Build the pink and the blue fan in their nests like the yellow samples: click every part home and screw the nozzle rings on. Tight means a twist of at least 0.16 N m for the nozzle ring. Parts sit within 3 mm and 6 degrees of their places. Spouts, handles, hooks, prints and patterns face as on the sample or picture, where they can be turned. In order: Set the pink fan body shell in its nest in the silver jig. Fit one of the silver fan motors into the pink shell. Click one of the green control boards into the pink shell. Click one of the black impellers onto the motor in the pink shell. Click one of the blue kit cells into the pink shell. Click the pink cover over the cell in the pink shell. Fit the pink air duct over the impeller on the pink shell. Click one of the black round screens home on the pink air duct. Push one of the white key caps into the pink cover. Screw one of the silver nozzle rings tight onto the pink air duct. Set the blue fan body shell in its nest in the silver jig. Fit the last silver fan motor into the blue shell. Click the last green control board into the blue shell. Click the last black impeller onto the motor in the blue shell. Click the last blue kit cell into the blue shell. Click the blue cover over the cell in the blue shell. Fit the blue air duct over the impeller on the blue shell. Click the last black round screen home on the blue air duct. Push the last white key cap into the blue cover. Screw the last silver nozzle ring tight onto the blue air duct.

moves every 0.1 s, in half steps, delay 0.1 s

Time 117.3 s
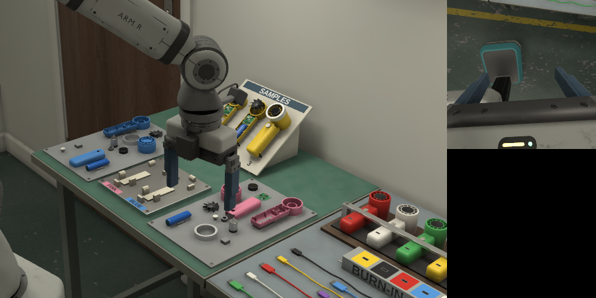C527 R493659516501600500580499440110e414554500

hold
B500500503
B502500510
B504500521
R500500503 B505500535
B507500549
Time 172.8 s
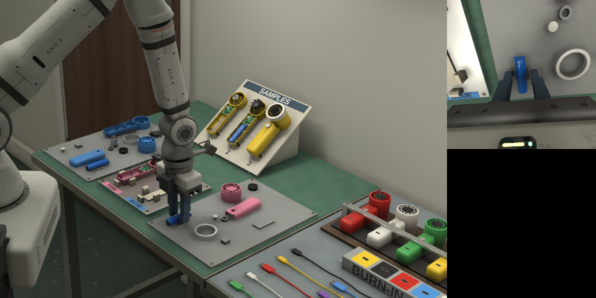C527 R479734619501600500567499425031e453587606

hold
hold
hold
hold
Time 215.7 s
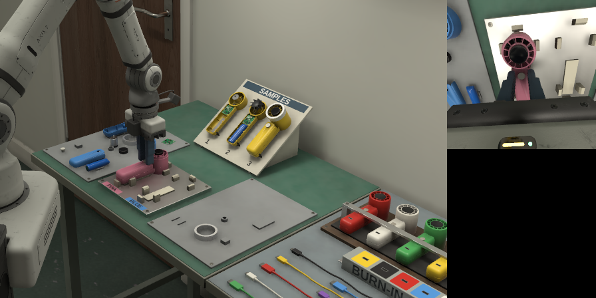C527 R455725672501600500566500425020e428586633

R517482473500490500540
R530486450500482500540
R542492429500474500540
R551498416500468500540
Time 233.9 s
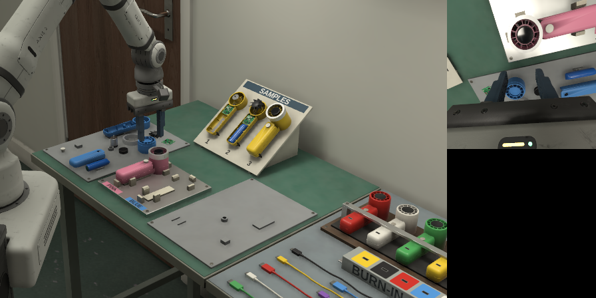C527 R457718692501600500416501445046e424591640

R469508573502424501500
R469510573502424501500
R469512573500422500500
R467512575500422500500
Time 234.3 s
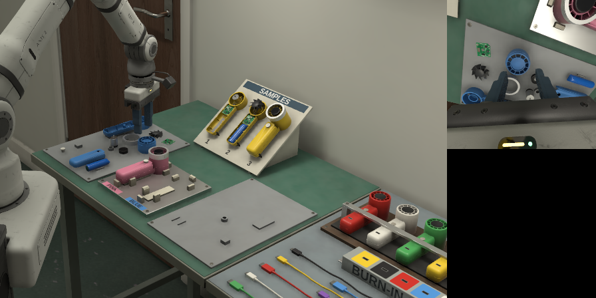C527 R449720710501600500466501406046e420598648

R469512573500424500500
R470512571502424501500
R470516571502424501500
R471518570500426500500
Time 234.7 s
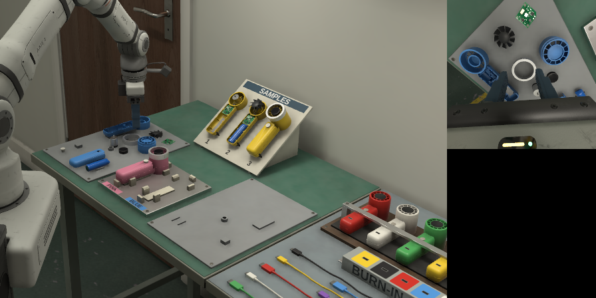C527 R443723726501600500522500402046e416608656

R473518559500436500500
R480514547500450500500
R487512530502468501500
R494510515502484501500
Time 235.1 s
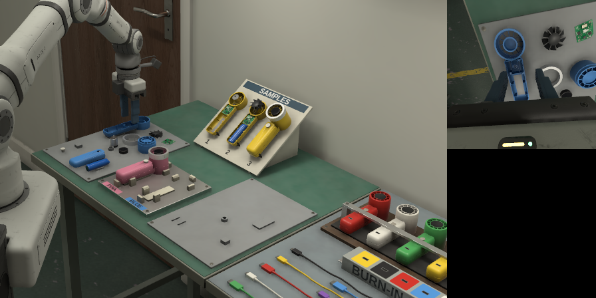C527 R437726738500600500563499423046e413620663

R498506506500494500500
hold
hold
hold
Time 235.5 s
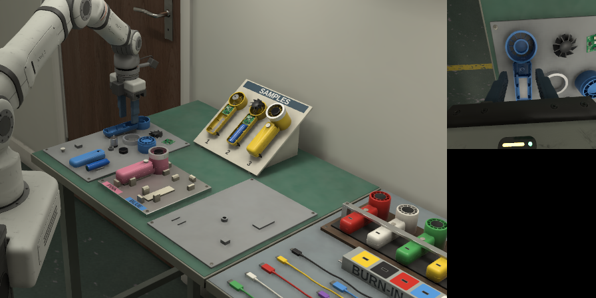C527 R436728741500600500569500428046e413623664

hold
R501510498500504500500
R502522497500508500500
R502530497
R501530498
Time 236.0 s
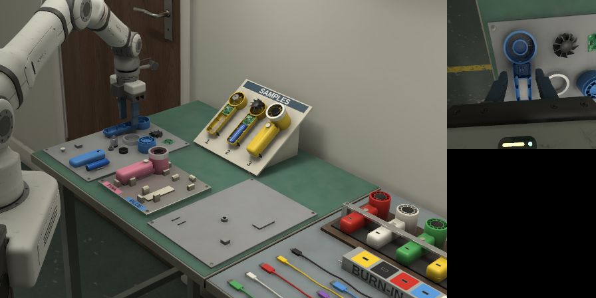C527 R437730741500600500567500426046e413624664

R500522500
R502510501
hold
hold
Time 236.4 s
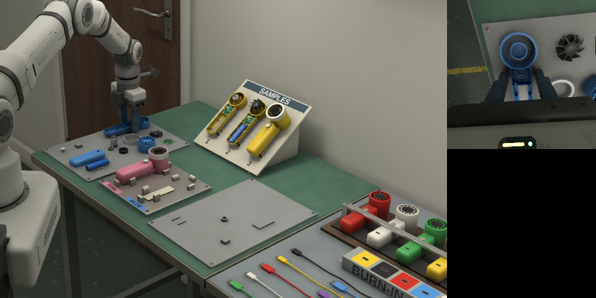C527 R437735740500600500567500425046e413627665

R498500499500500500482
hold
hold
hold
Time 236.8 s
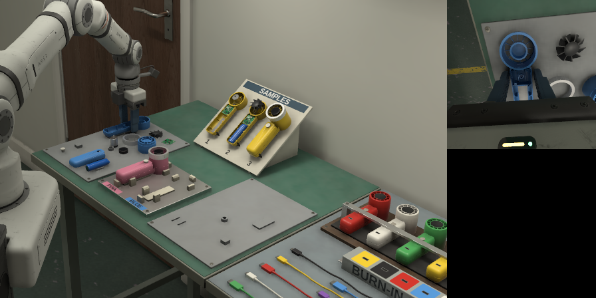C527 R437735740500600500567500425041e413627665

hold
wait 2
R500498500501500498495
hold
hold
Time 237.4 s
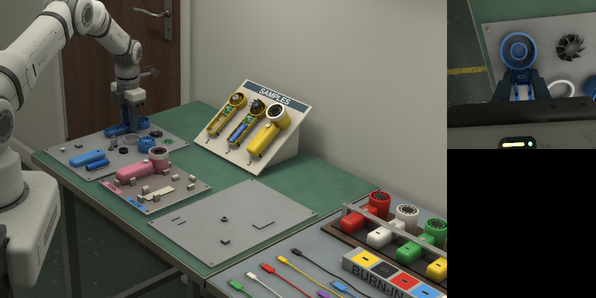C527 R437735740501600500567500425032e413627665

hold
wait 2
R501484498
R501466498
R500456500
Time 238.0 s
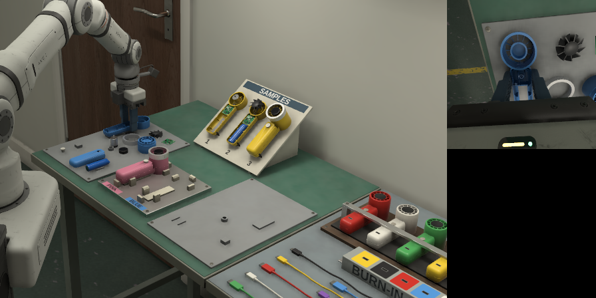C527 R437734740501600500567500425032e413626665

R501456498
R504450491499500502500
R509440477
R519440452
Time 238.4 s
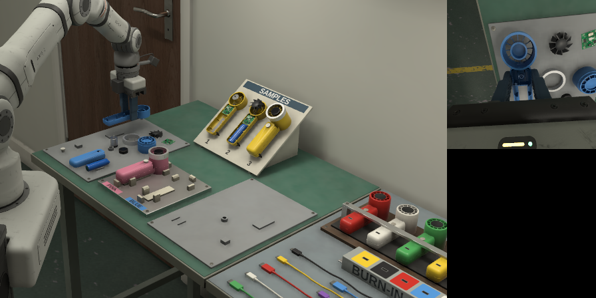C527 R437726740501600500567500425032e413619662

R529444427
R536456410
R539468403500500500500
R540480401
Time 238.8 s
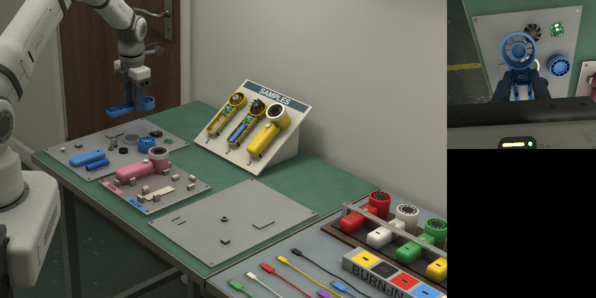C527 R443713726500600501567500425032e415603653

R541486399
R542492398
R540498397
R539504398
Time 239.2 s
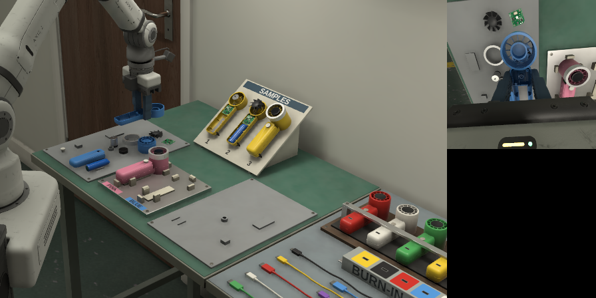C527 R451710705500600501567500425032e420590642

R541506399
R541510399
R540516401
R540522401
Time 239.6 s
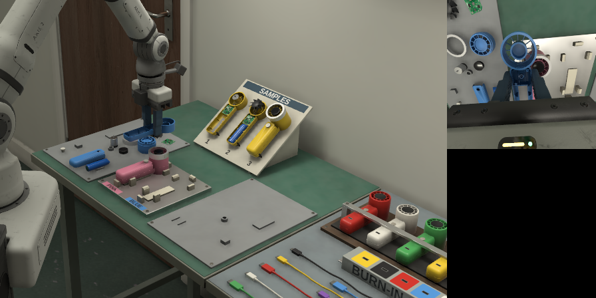C527 R459711683500600501567500425032e425583632

R539526403
R538536407
R534544416
R526548435
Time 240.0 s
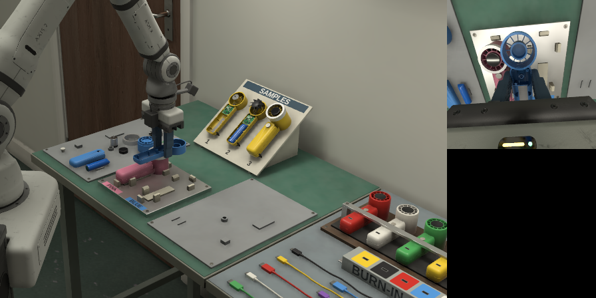C527 R467716665500600501567500425032e432582624

R517544458
R508532479
R503520492
R501510498
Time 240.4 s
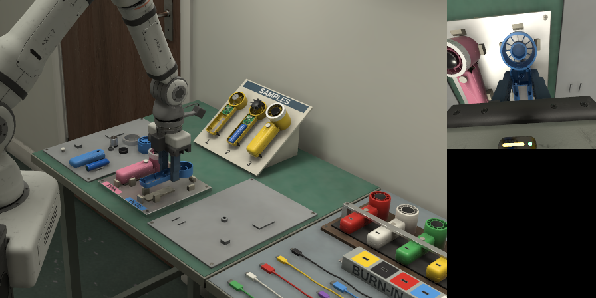C527 R472726652500600500567500425032e439586622

hold
hold
hold
R499508502
R499518502
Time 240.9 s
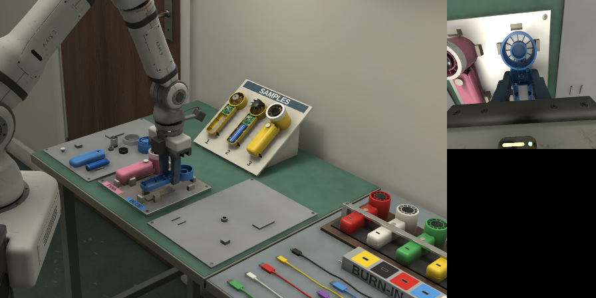C527 R472728652500600500567500425032e440587623

R500524500
R500524500
R498518499
R500512500500500500511
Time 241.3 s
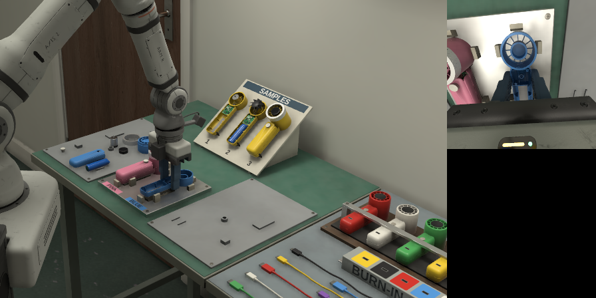C527 R472731652500600500567500425032e442590625

hold
hold
hold
hold
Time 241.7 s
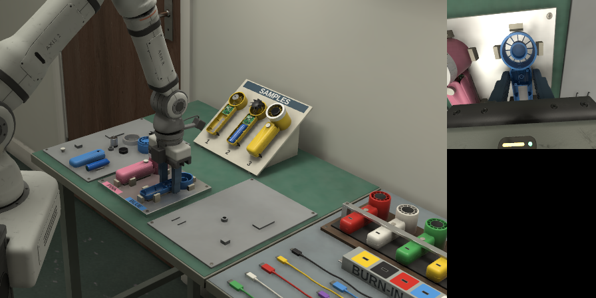C527 R472734652500600500567500425038e443591626

hold
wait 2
R500480500
R499460502
R493444507
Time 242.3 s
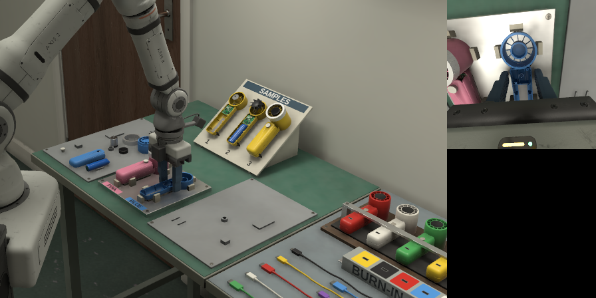C527 R472731653500600500567500425043e442590625

R485440519500500500489
R470442543
R455450564
R445464579
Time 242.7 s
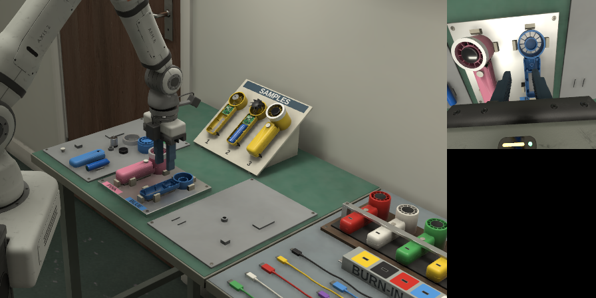C527 R468720657500600500567500425034e435582623

R442480584
R439492587
R439500587
R439506587
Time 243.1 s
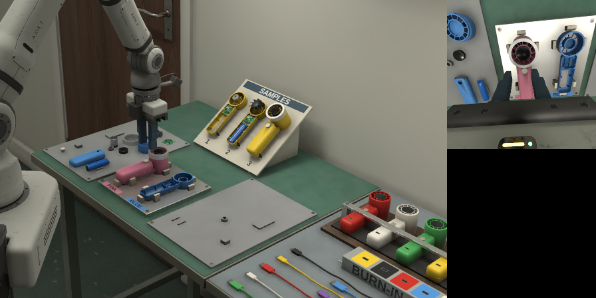C527 R456715674501600500567500425032e425581630

R439510587
R441514585
R441516585
R442520584
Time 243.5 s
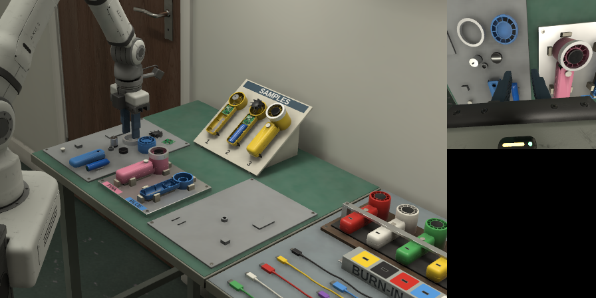C527 R442717695501600500567500425032e418587640

R445522579
R454524566
R466522549
R479516530
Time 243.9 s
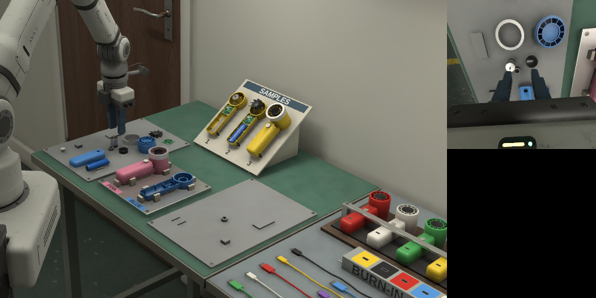C527 R432722709500600500567500425032e411595649

R490510515
R497504505
hold
hold
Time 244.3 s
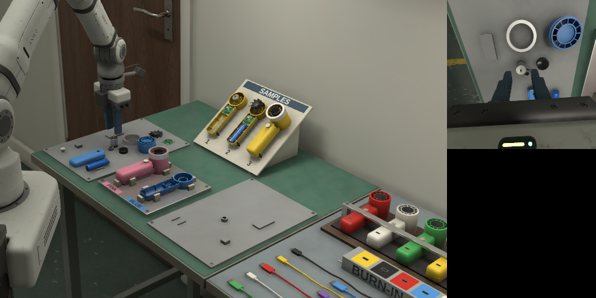C527 R429724714500600500567500425032e410598652

hold
R500510500
R500522500
R500530500
R500528500
R498520499
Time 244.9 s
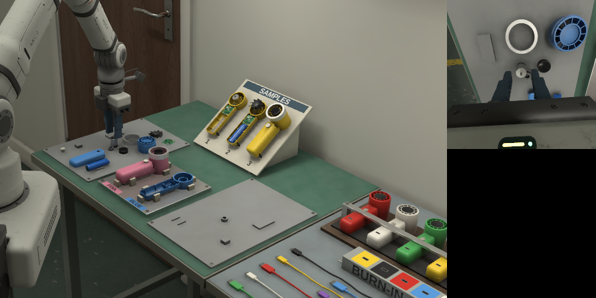C527 R429727714500600500567500425032e410601654

R500510500
R500502500
hold
R500498500500500500468
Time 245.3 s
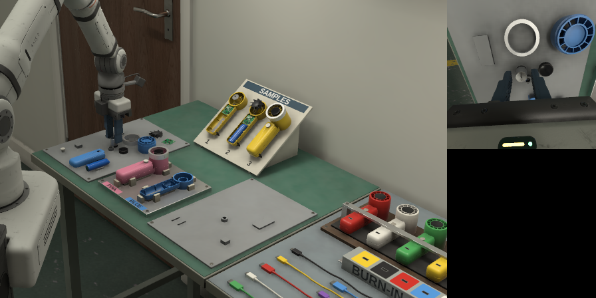C527 R429731714500600500567500425032e411603655

hold
R500500500
hold
hold
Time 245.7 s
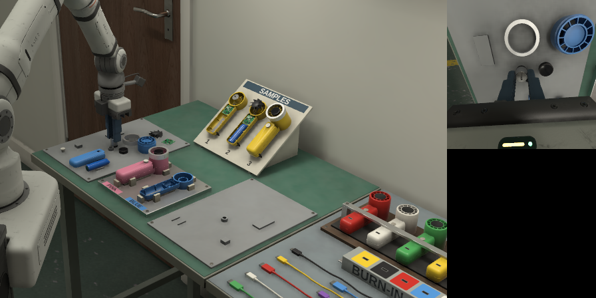C527 R429731714500600500567500425019e411603655

hold
R500490500
R501480498
R506464492
R514454483
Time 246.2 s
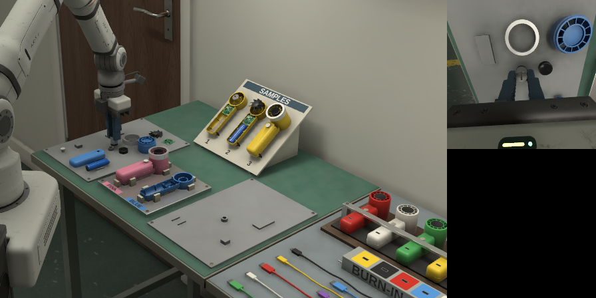C527 R429729714500600500567500425018e411601654

R534446465
R551446445
R565452431
R570462424
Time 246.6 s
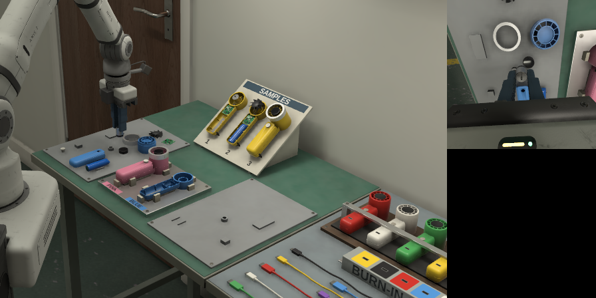C527 R436719707500600501567500425018e413592647

R575472421
R576478419
R577484417
R576490419
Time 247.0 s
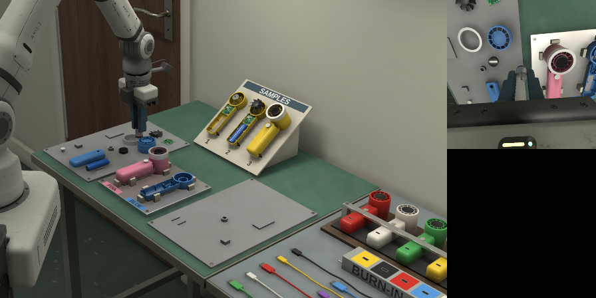C527 R449713692500600501567500425018e421584636

R576498419
R578506420
R575518421
R569530426
